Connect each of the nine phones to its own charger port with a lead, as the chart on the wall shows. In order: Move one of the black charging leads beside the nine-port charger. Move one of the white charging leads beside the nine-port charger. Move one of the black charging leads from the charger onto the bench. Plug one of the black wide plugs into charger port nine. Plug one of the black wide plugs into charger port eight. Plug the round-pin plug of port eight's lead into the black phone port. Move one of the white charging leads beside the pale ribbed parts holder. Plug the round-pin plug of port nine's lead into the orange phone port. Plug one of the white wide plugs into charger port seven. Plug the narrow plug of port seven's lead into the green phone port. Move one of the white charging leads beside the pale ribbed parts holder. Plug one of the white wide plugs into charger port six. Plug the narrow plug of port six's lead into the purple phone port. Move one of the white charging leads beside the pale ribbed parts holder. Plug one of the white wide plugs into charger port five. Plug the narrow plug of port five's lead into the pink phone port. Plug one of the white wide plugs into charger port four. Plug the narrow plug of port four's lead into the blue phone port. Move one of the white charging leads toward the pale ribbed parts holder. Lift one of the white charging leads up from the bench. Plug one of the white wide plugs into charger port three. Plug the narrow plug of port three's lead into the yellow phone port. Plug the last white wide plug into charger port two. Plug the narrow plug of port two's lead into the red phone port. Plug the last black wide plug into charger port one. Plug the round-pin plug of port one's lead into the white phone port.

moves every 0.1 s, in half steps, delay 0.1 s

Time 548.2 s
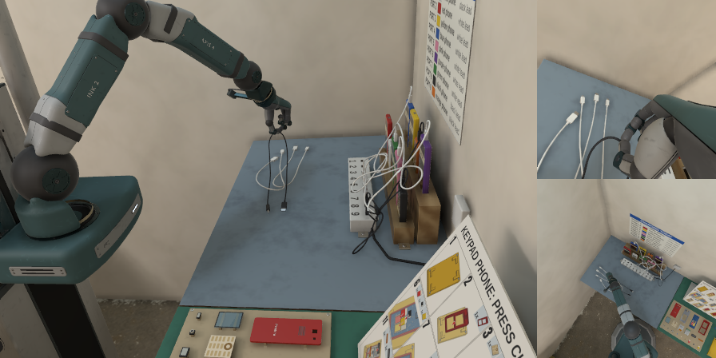C528 R502619547500600500571499570000t518537606i520549607m506545563e431520472

R511412472499504502500
R512410475500504500500
R511410474500504500500
R511408474500504500500
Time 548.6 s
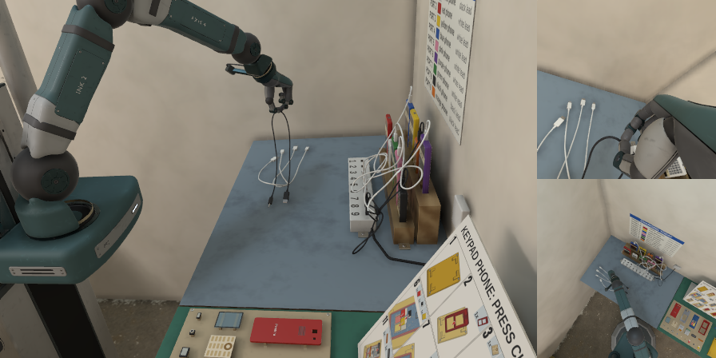C528 R504601542501600500573499568000t518537606i520549607m506545563e426513465

R510408476499504502500
R510408476499504502500
R512408477500504500500
R512414477500504500500
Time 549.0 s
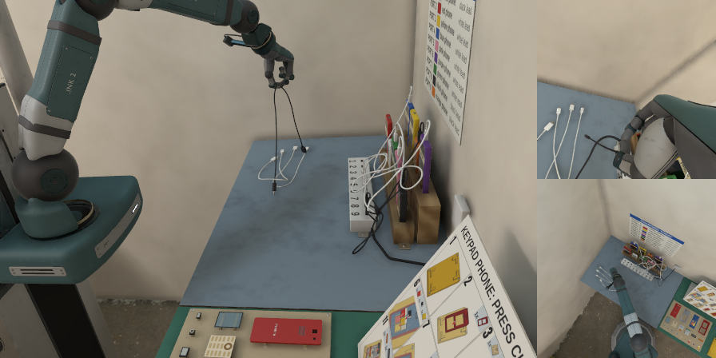C528 R505584538500600500575500566000t518537606i520549607m506545563e422509459

R509422478500504500500
R506444485
R503470493
hold
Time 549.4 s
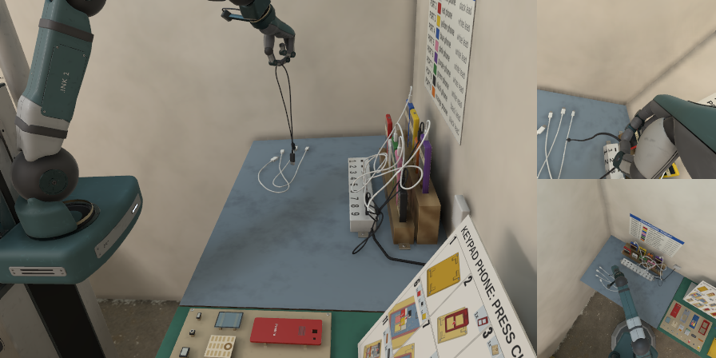C528 R507568533500600500577499564000t518537606i520549607m506545563e420506456

hold
hold
hold
hold
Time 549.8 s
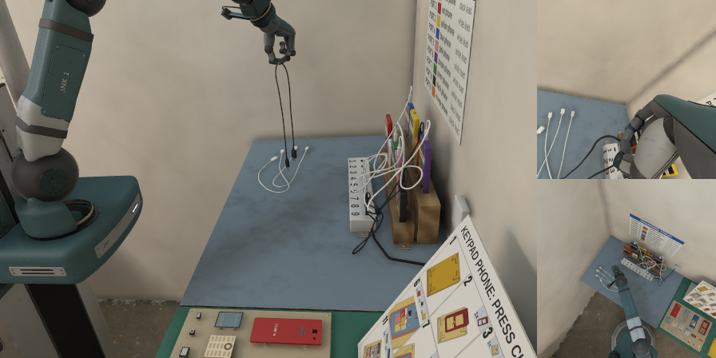C528 R507567533500600500577500564000t518537606i520549607m506545563e420506456

hold
hold
hold
hold
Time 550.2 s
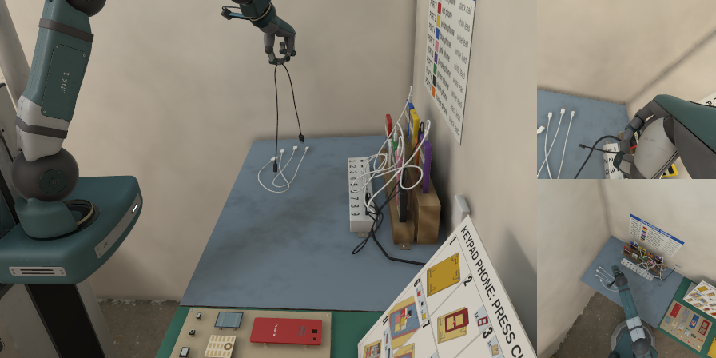C528 R507568533500600500577500564000t518537606i520549607m506545563e420506456

hold
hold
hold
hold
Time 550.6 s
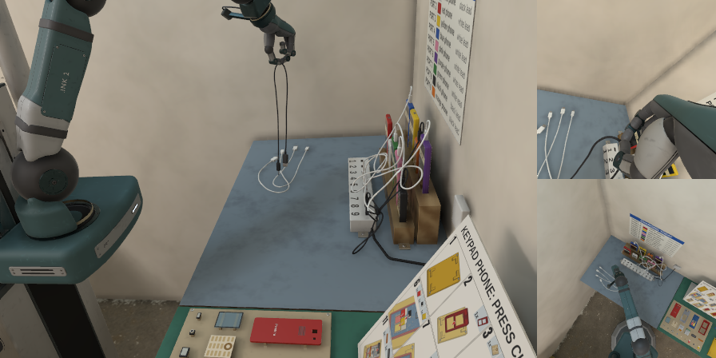C528 R507568533500600500577500564000t518537606i520549607m506545563e420506456

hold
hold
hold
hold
